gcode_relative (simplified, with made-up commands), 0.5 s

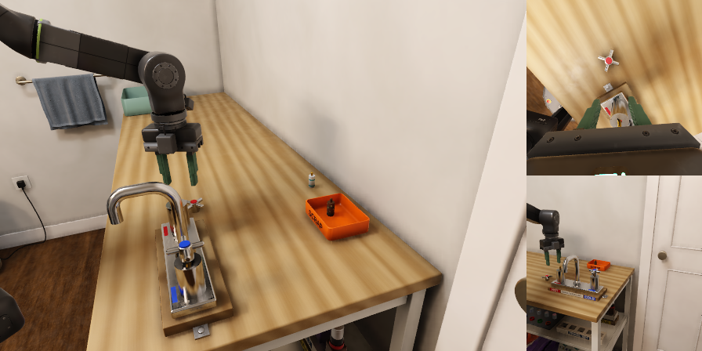R 472 -327 947, 0 0 -100, 42 -91 0, 50. Camera 22 -834 1262, 76 49 -44, 52 -85 -5

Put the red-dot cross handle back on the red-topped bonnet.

G91 G1 X55.3 Y33.1 Z-65.4 A-0.1 B0.1 C18.5 S49.8
